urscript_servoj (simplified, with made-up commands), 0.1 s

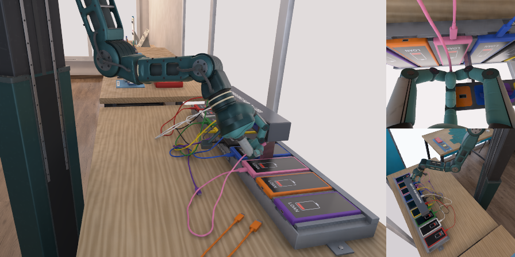R joints 8 13 85 -11 -62 -83, 603 -15 110, 59 43 -68, -16 89 42, 12, tips 0 -13 136, 14 8 137, 12 -7 124. Torso joints 805. Base. Camera 631 -716 412, -27 89 -36, 95 30 4
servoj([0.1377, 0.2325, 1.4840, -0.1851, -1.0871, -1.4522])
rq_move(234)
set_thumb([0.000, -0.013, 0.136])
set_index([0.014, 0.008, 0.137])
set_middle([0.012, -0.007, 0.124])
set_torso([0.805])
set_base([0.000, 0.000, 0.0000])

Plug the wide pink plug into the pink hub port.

servoj([0.1432, 0.2237, 1.5040, -0.1766, -1.0904, -1.4580])
rq_move(255)
set_thumb([0.001, 0.010, 0.111])
set_index([-0.013, -0.014, 0.096])
set_middle([0.005, -0.002, 0.136])
set_base([0.000, 0.000, -0.0002])
